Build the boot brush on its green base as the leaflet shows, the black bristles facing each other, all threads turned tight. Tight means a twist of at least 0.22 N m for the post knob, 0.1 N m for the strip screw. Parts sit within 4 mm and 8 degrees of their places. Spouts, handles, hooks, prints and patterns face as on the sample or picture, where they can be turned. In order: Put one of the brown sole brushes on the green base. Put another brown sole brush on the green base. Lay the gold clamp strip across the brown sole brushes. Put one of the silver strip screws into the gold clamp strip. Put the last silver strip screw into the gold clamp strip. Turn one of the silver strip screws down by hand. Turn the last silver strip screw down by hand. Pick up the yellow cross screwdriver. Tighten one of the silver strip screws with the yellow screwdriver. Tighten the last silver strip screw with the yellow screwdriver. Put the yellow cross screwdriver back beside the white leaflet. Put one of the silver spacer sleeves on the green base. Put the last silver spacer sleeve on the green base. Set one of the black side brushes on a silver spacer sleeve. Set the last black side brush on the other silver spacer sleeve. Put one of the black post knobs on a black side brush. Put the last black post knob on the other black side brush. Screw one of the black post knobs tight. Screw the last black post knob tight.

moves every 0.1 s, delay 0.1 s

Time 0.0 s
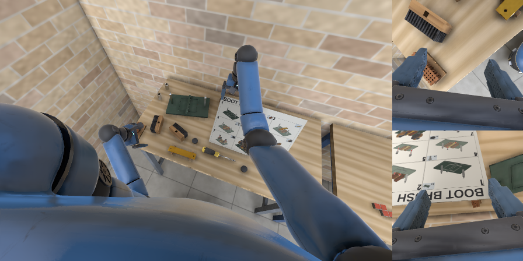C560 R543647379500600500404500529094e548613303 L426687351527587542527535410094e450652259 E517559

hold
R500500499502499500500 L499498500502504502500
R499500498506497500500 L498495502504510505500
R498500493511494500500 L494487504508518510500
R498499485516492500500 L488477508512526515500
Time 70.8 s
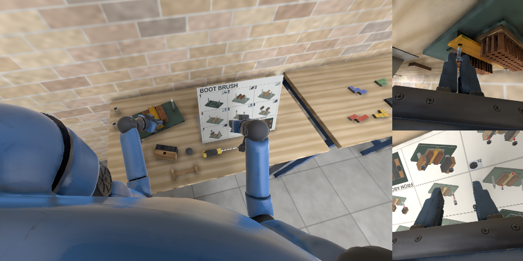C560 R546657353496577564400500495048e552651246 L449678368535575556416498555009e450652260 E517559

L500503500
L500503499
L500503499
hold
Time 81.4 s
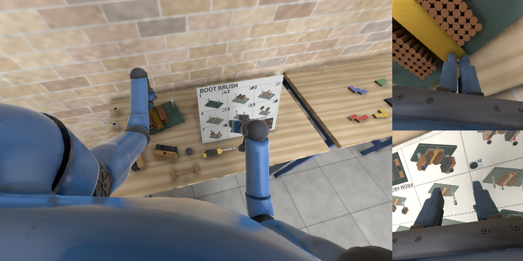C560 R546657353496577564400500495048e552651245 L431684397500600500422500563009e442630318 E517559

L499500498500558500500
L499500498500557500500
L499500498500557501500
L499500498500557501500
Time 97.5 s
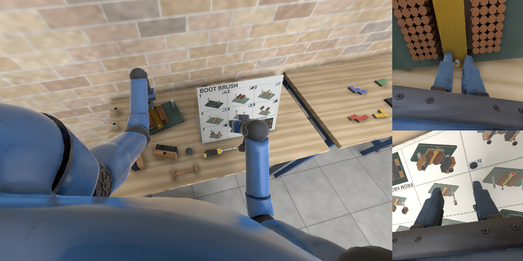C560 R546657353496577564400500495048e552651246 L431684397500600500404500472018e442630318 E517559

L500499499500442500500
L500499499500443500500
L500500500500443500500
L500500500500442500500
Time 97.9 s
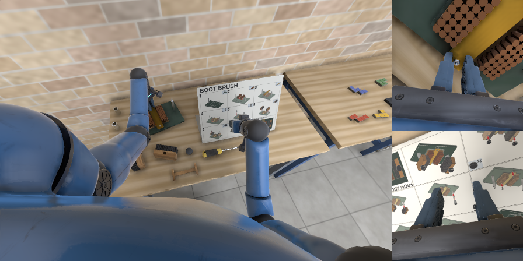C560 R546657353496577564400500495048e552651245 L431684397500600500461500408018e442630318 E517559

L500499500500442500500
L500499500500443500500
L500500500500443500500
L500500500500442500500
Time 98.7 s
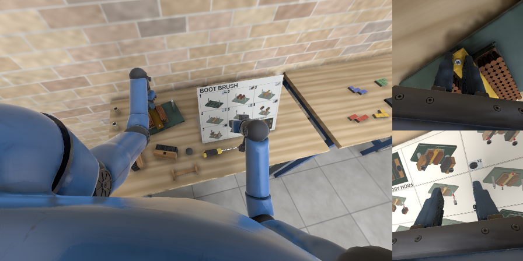C560 R546657353496577564400500495048e552651245 L431684397500600500599499483018e442631318 E517559

hold
hold
hold
L500500500500504500500
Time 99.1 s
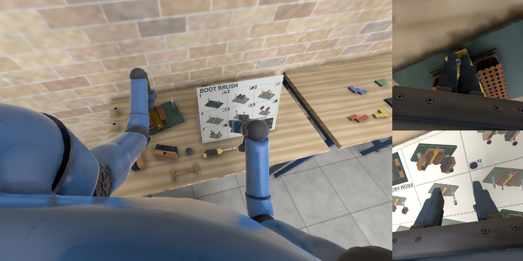C560 R546657353496577564400500495048e552651246 L431684397500600500599500488010e442631318 E517559

L500500500500525500500
L500500500500547500500
L500500500500555500500
L500500500500557500500
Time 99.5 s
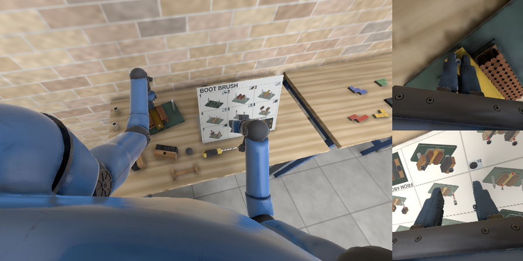C560 R546657353496577564400500495048e552651246 L431684397500600500582500443009e442631318 E517559

L500500500500558500500
L501500499500558500500
L501500499500558500500
L501500499499558500500
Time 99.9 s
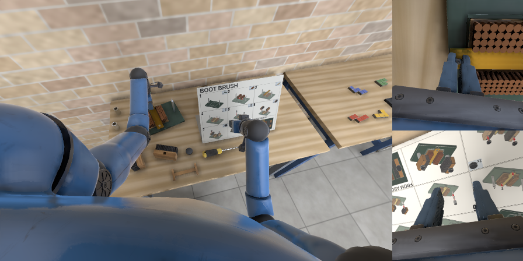C560 R546657353496577564400500495048e552651245 L431684397500600500519500402009e442631318 E517559

L501500499499557500500
L501500498499558499500
L501500498499558499500
L501500498499558500500
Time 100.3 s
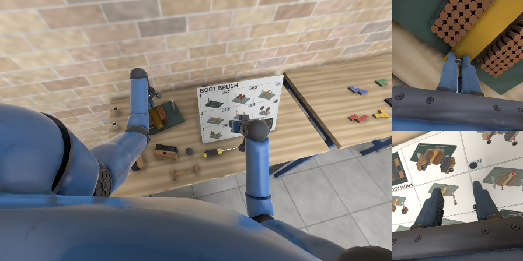C560 R546657353496577564400500495048e552651245 L431684397500600500428500431009e442630318 E517559

L501500498500557500500
L500500497500557500500
L500500497499558500500
L500500497499558500500
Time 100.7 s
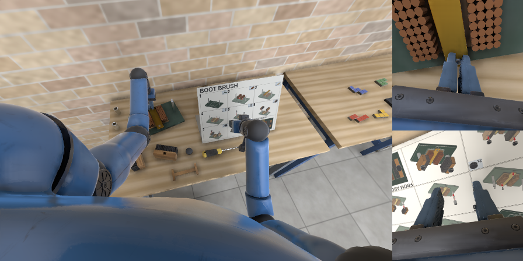C560 R546657353496577564400500495048e552651245 L431684397500600501401500512009e442631318 E517559

L500500497499557501500
L499500497499557501500
L499500498499558500500
L499500498500558500500
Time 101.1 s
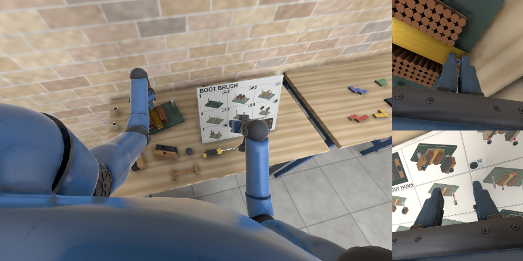C560 R546657353496577564400500495048e552651245 L431684397500600500447500585009e442630318 E517559

L499500498500557500500
L498500498500557500500
L498500499500558501500
L498500499500558501500
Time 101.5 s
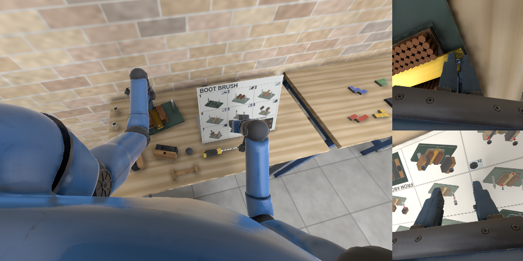C560 R546657353496577564400500495048e552651245 L431684397501600500532499595009e442631318 E517559

L499500499500558501500
L499500499500553500510
L499500500500533500508
hold
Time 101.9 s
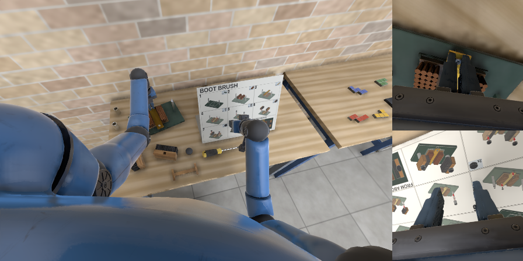C560 R546657353496577564400500495048e552651245 L431684397500600500591499542011e442631318 E517559

hold
L500500499500500500500
hold
L500500500
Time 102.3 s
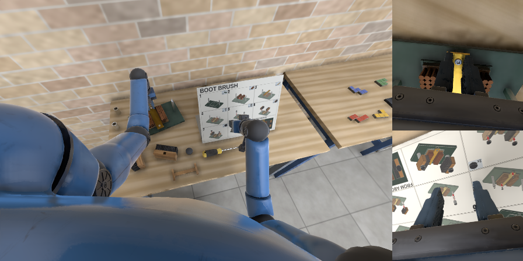C560 R546657353496577564400500495048e552651246 L431684397500600500592500539018e442631318 E517559

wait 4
L500500500500476500500
L500500500500451500500
L500500500500443500500
L500500499500442500500
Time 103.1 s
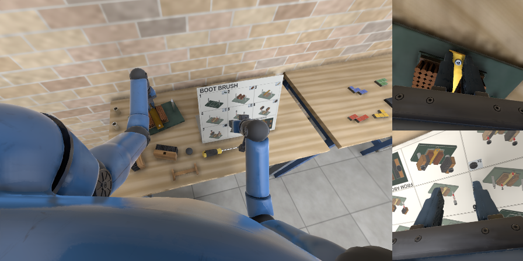C560 R546657353496577564400500495048e552651245 L431684397500600500564500577017e442631318 E517559

L500500499500442500500
L500500500500442500500
L500500500500442500500
L500500500500442500500
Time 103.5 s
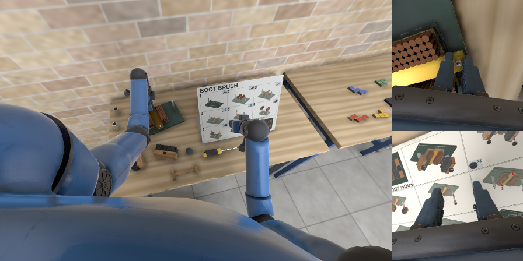C560 R546657353496577564400500495048e552651246 L431684397500600500481500598017e442631318 E517559

L500499500500443500500
L500499500500443500500
L500500500500442500500
L500500500500442500500
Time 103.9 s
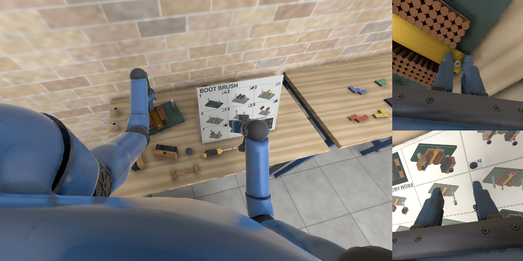C560 R546657353496577564400500495048e552651245 L431684397500600500412500547017e442631318 E517559

L500499500500442500500
L500499500500443500500
L500500500500443500500
L500500500500442500500
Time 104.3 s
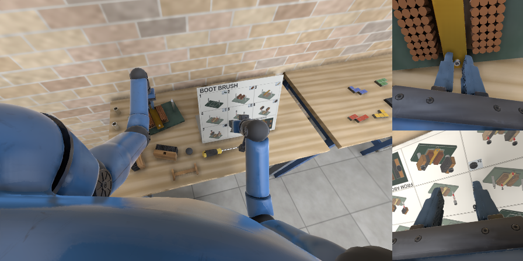C560 R546657353496577564400500495048e552651246 L431684397500600500408500462017e442630318 E517559

L500499500500442500500
L500499500500442500500
L500500500500442500500
L500500500500443500500
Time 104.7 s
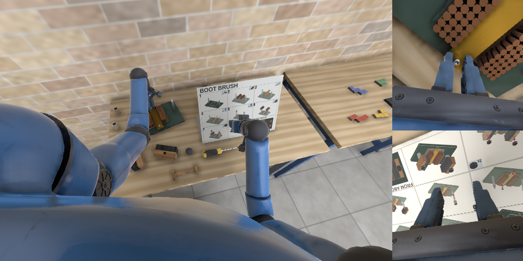C560 R546657353496577564400500495048e552651246 L431684397500600499472499404017e442630318 E517559

L500499500500443500500
L500499500500442500500
L500499500501442500500
L500500500500443501500
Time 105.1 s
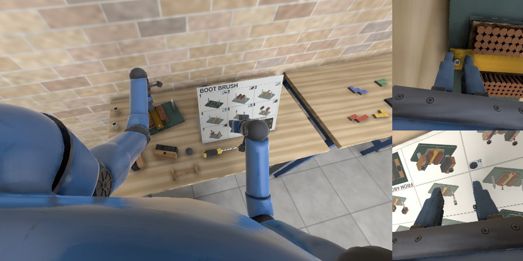C560 R546657353496577564400500495048e552651245 L431684397500600499547499412017e442630318 E517559

L500500499500443500500
L500499499500446500483
L500500499500467500500
L500500500500489500500
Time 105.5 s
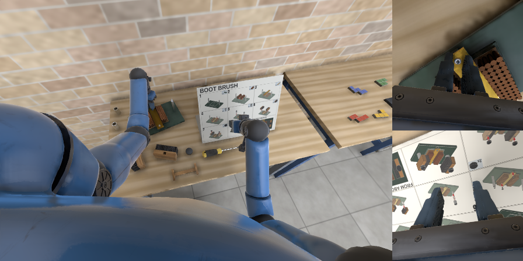C560 R546657353496577564400500495048e552651245 L431684397500600500599500484017e442631318 E517559

hold
hold
hold
L500500500500504500500
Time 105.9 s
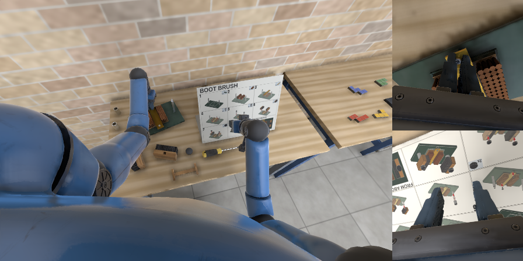C560 R546657353496577564400500495048e552651246 L431684397500600500599500488010e442631318 E517559

L500500500500525500500
L500500500500547500500
L500500500500556500500
L500500500500557500500
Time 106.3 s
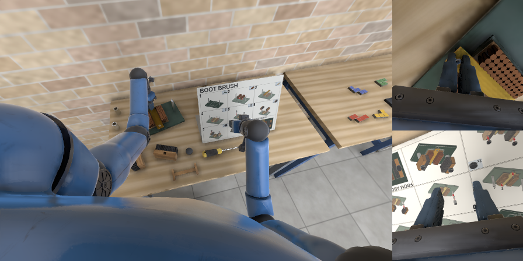C560 R546657353496577564400500495048e552651246 L431684397500600500582500443009e442630318 E517559

L501500500500557500500
L501500499500558500500
L501500499500558500500
L501500499500557500500
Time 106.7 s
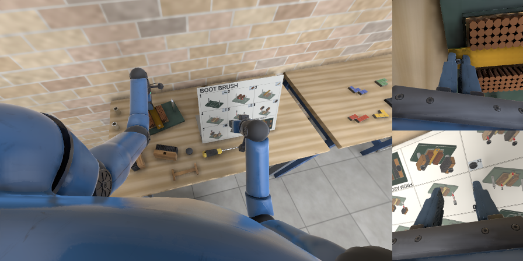C560 R546657353496577564400500495048e552651245 L431684397500600500497500400010e442630318 E517559

L501500499500557500500
L501500498500558500500
L501500498499558500500
L501500498499558500500
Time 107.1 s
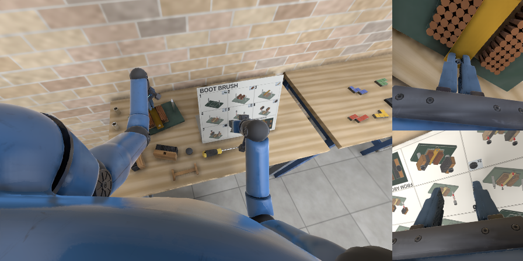C560 R546657353496577564400500495048e552651245 L431684397499600501421500439010e442631318 E517559

L501500497499558500500
L500500497499557500500
L500500497499558500500
L500500497499558500500
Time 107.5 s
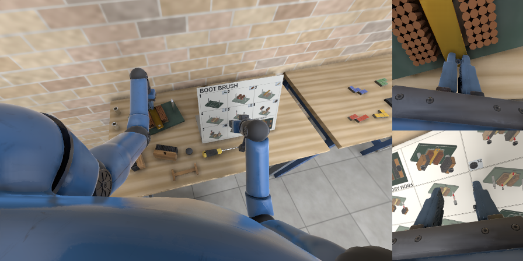C560 R546657353496577564400500495048e552651245 L431684397500600501401500512009e442631318 E517559

L500500497499557500500
L499500497499557501500
L499500498499557501500
L499500498499558500500
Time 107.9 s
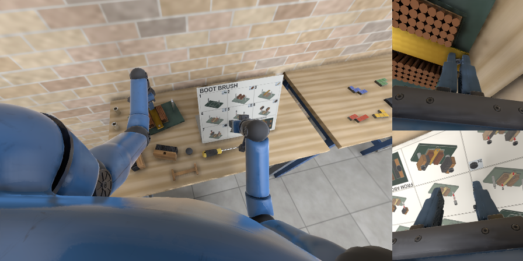C560 R546657353496577564400500495048e552651245 L431684397500600500456500590010e442631318 E517559

L499500498500558500500
L498500498500557500500
L498500499500557501500
L498500499500557501500
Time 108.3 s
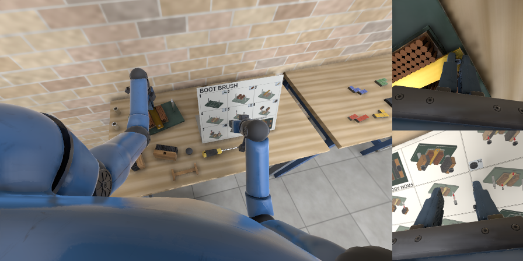C560 R546657353496577564400500495048e552651245 L431684397500600500532500595010e442631318 E517559

L498500499500558500500
L499500499500554500510
L499500500500533500508
L499500500
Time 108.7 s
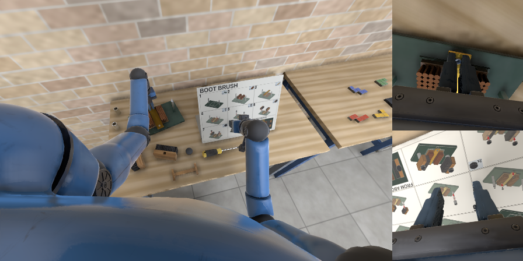C560 R546657353496577564400500495048e552651245 L431684397500600500592500540010e442631318 E517559

hold
L500500500500500500500
L500500500
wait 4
L500500500500477500500
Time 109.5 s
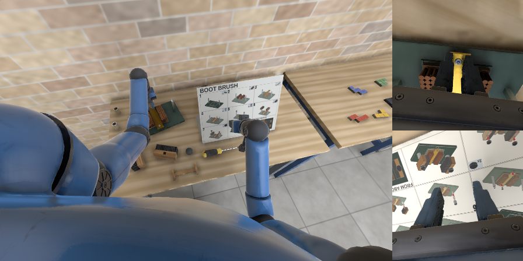C560 R546657353496577564400500495048e552651246 L431684397500600500592500539018e442631318 E517559

L500500500500455500500
L500500499500448500500
L500500499500446500500
L500500500500446500500
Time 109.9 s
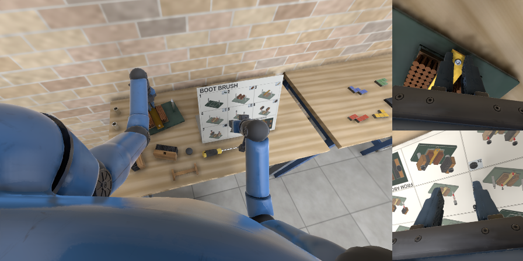C560 R546657353496577564400500495048e552651245 L431684397500600500550500586018e442631318 E517559

L500500500500447500500
L500500500500447500500
L500500500500447500500
L500500500500447500500
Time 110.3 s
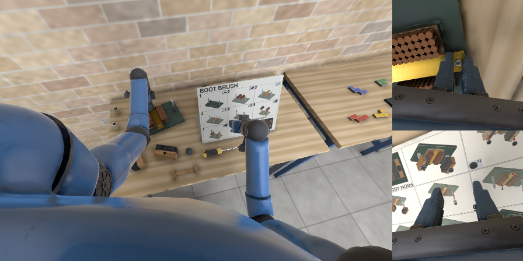C560 R546657353496577564400500495048e552651246 L431684397500600500471500596018e442631318 E517559

L501500500500446500500
L500500500500446500500
L500500500500447500500
L500500500500447500500
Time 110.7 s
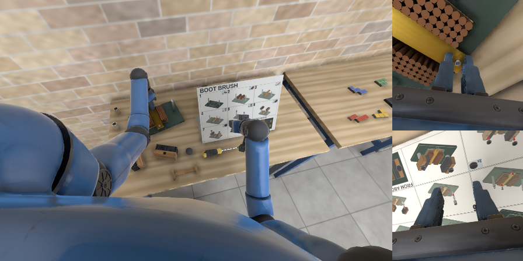C560 R546657353496577564400500495048e552651246 L431684397500600500410500544018e442631318 E517559

L500500500500447500500
L500500500500446500500
L500500500500447500500
L500500500500447500500
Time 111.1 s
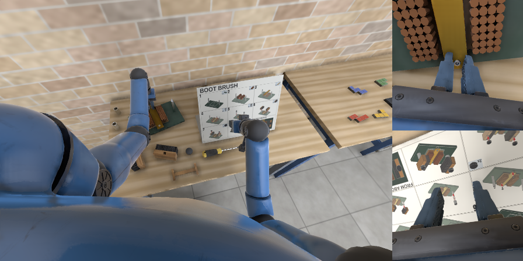C560 R546657353496577564400500495048e552651246 L431684397500600500407500464018e442630318 E517559

L500500500500447500500
L499500500500446500500
L499500500500450500482
L500500500500470500500
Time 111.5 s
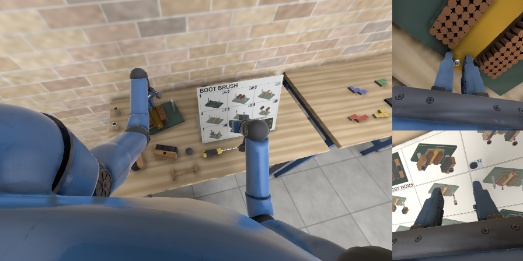C560 R546657353496577564400500495048e552651246 L431684397500600499462500407018e442630318 E517559

L500500500500490500500
hold
L500500499500500500500
hold
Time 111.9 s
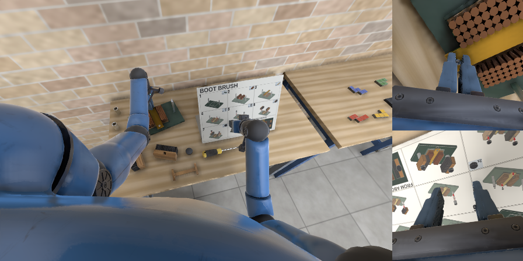C560 R546657353496577564400500495048e552651245 L431684397500600500479500402009e442630318 E517559

L500500499500504500500
L500500499500524500500
L500500499500545500500
L500500499500553500500
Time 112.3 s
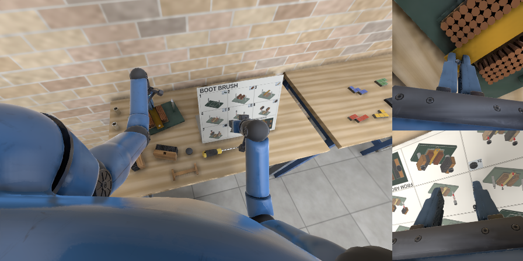C560 R546657353496577564400500495048e552651245 L431684397500600500455500411009e442630318 E517559

L499500499500554500500
L499500499500554500500
L500500499500555500500
L500500499500555500500
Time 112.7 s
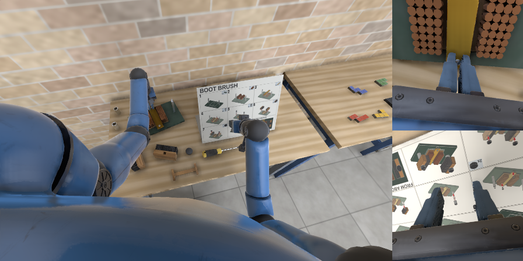C560 R546657353496577564400500495048e552651245 L431684397500600500401500484009e442630318 E517559

L500500499500555500500
L500500499500555500500
L500500499500555500500
L500500499500555500500
